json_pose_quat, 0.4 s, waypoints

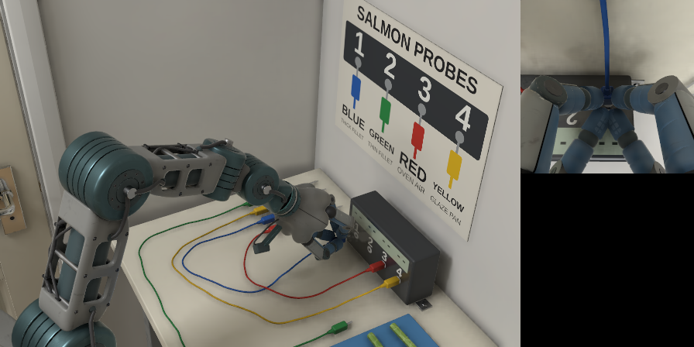R 730 -48 944, 68 -6 -73, 57 67 48, 9, tips 0 -18 156, 18 0 156, 0 10 152, -8 0 152. Camera 69 -826 1826, 43 68 -59, 85 -53 0
{"arm": {"position": [0.730, -0.048, 0.944], "rotation": [0.347, 0.389, 0.844, 0.125], "gripper": 0.009, "thumb": [0.000, -0.018, 0.156], "index": [0.018, 0.000, 0.156], "middle": [0.000, 0.010, 0.152], "ring": [-0.008, 0.000, 0.152]}}

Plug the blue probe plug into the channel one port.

{"arm": {"position": [0.734, -0.048, 0.942], "rotation": [0.349, 0.390, 0.843, 0.126], "gripper": 0.000, "thumb": [0.000, -0.003, 0.148], "index": [-0.006, 0.000, 0.142], "middle": [0.000, -0.005, 0.143], "ring": [0.007, 0.000, 0.142]}}
